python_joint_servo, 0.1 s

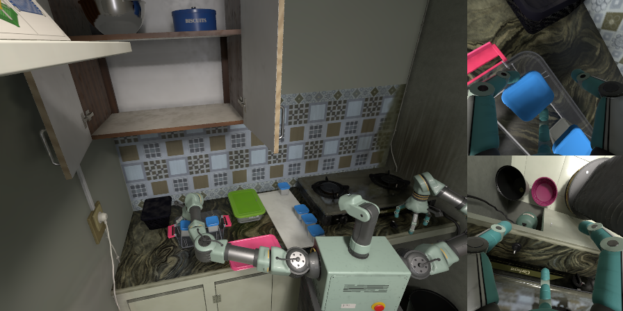R joints 138 76 -108 120 -120 141 81, 325 -399 1014, 0 0 -100, 0 100 0, 118, tips 0 -67 147, 58 34 146, -58 34 146. L joints 119 85 -109 72 -131 86 -26, 450 753 936, 39 35 -85, 89 11 45, 91, tips 0 56 147, 45 -28 147, -44 -28 147. Torso joints 244. Base. Camera -636 398 1864, 90 6 -43, 4 -100 -4
right.servo_j([2.415, 1.334, -1.890, 2.086, -2.098, 2.459, 1.414])
right.gripper.move(0.118)
right.move_thumb(0.000, -0.067, 0.147)
right.move_index(0.058, 0.034, 0.146)
right.move_middle(-0.058, 0.034, 0.146)
left.servo_j([2.083, 1.486, -1.903, 1.260, -2.285, 1.506, -0.456])
left.gripper.move(0.091)
left.move_thumb(0.000, 0.056, 0.147)
left.move_index(0.045, -0.028, 0.147)
left.move_middle(-0.044, -0.028, 0.147)
torso.move(0.244)
base.move(0.000, 0.000, 0.000)

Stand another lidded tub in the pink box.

right.move_thumb(0.000, -0.068, 0.146)
right.move_index(0.058, 0.033, 0.146)
right.move_middle(-0.058, 0.033, 0.146)
left.gripper.move(0.093)
left.move_index(0.046, -0.029, 0.147)
left.move_middle(-0.047, -0.029, 0.147)
